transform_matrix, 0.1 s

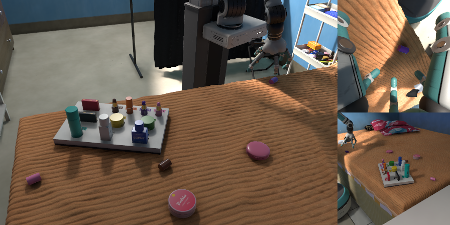R 442 -109 767, 5 24 -97, 45 86 23, 137, tips 0 -119 127, 112 -36 129, 38 53 146, -26 36 146, -43 -14 146. Base. Camera 1111 -1251 1398, -63 50 -59, 62 79 1
matrix: -0.893 0.447 0.051 0.442 0.446 0.863 0.237 -0.109 0.062 0.234 -0.970 0.767; gripper: 0.137; thumb: 0.000 -0.119 0.127; index: 0.112 -0.036 0.129; middle: 0.038 0.053 0.146; ring: -0.026 0.036 0.146; little: -0.043 -0.014 0.146
base: 0.000 0.000 0.000

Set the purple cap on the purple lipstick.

matrix: -0.975 0.222 0.010 0.437 0.221 0.965 0.141 -0.094 0.022 0.140 -0.990 0.759; thumb: 0.000 -0.120 0.126; middle: 0.039 0.054 0.146
